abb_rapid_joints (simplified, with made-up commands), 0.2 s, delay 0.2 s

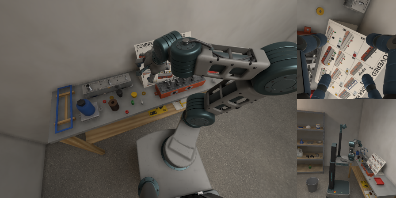R joints 39 -107 -27 128 48 48 36, 460 60 274, 58 8 -81, 80 -26 54, 100, tips 0 -59 158, 59 0 157, 0 59 157, -59 0 157. Torso joints 589. Base. Head -10 58. Camera 9 151 696, 52 -9 -85, -17 -99 0
MoveAbsJ [39.2,-106.6,-26.6,127.6,48.1,47.7,36.1], v10, fine, tool0;
g_MoveTo 99.6;
Set_thumb [0.0,-59.3,157.6];
Set_index [59.4,0.0,157.5];
Set_middle [0.0,59.4,157.4];
Set_ring [-59.1,0.0,157.1];
Set_torso [588.9];
Set_base [0.0,0.0,0.0];
Set_head [-9.9,58.1];

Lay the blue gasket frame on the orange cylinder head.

MoveAbsJ [39.2,-106.9,-26.6,127.6,48.5,47.7,36.1], v300, fine, tool0;
g_MoveTo 99.8;
Set_thumb [0.0,-60.2,157.6];
Set_index [60.0,0.0,157.4];
Set_middle [0.0,59.9,157.3];
Set_ring [-59.1,0.0,157.2];
Set_base [67.1,6.1,10.8];
